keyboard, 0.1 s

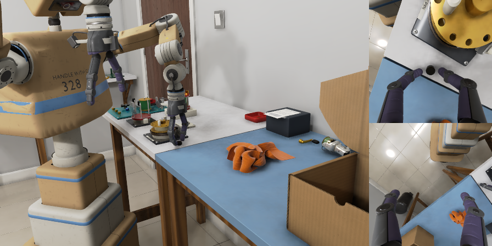R -197 153 802, 0 100 0, 31 0 95, 126, tips 0 -74 146, 0 74 147. L -41 394 1112, 0 100 0, 49 0 87, 32, tips 0 24 146, 0 -24 147. Base. Camera 1236, -2 29 96, 100 5 0

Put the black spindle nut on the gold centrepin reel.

L> f1 x9 thumb 0 -1 0 index 0 1 0
